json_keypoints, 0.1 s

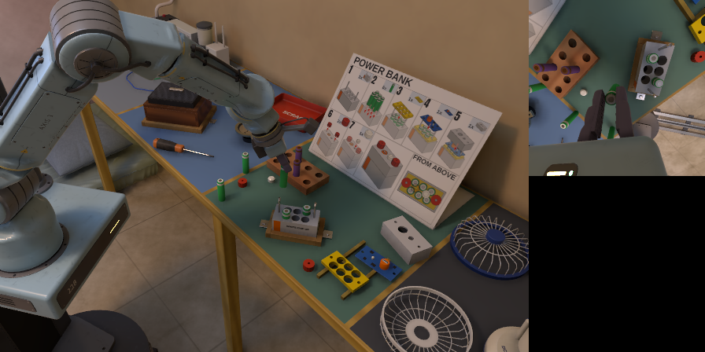R 580 265 137, 39 14 -91, 36 -93 1, 17. Base. Camera 706 -486 725, -18 76 -63, 97 23 0
{"arm": {"points": [533.3, 247.8, 246.2, 573.8, 282.3, 137.1, 587.0, 247.9, 137.3]}, "base": [0.0, 0.0, 0.000]}

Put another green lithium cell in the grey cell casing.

{"arm": {"points": [545.2, 222.4, 247.2, 580.5, 261.5, 138.1, 597.5, 232.1, 138.3]}}
